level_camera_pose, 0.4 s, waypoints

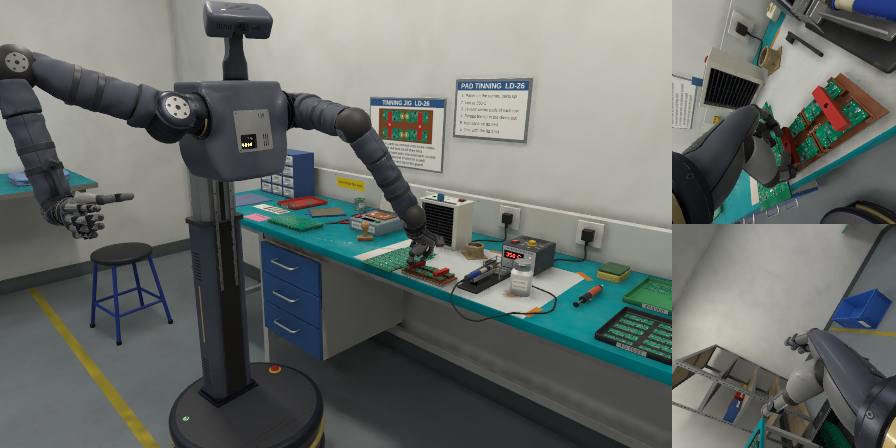R -439 219 916, 98 -15 -10, -10 2 -99, 96, tips 15 -12 123, 21 106 124, 4 106 125, -13 107 122, -28 104 102. L 253 545 1437, -25 93 27, -73 1 -68, 13, tips 16 -27 106, 17 -67 106, 6 -43 74, -10 -40 66, -21 -39 60. Base. Camera 579, 0 28 96, 100 1 0
R390555479598485490490502401096t500500500i500500500m500500500r500500500l500500500 L563636609475593527427501432013t500500500i500500500m500500500r500500500l500500500 B500500500

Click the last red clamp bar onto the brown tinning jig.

R391555479598485490490502401096 L563639609475593527427500432015t501500501i500500501
